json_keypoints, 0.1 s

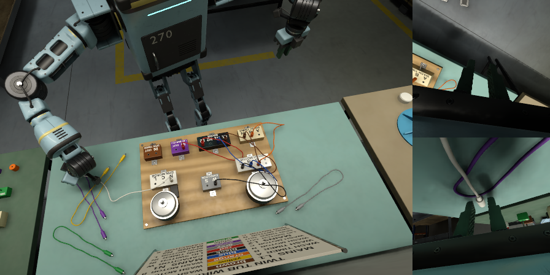R 328 -619 9, -42 -51 -75, 78 -63 -1, 23. L 380 340 234, -15 0 -99, 1 100 -1, 23. Base. Camera 910 -242 916, -44 19 -88, 46 88 -5
{"right": {"points": [378.9, -557.2, 98.6, 311.5, -605.3, 9.2, 344.6, -632.2, 8.9]}, "left": {"points": [398.1, 340.7, 352.5, 380.0, 361.6, 233.8, 379.7, 318.9, 234.1]}, "base": [0.0, 0.0, 0.000]}

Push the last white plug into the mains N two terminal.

{"right": {"points": [378.7, -557.3, 92.1, 311.5, -605.3, 2.4, 344.7, -632.2, 2.1]}, "left": {"points": [398.1, 341.0, 352.5, 380.0, 361.8, 233.8, 379.6, 319.1, 234.0]}}
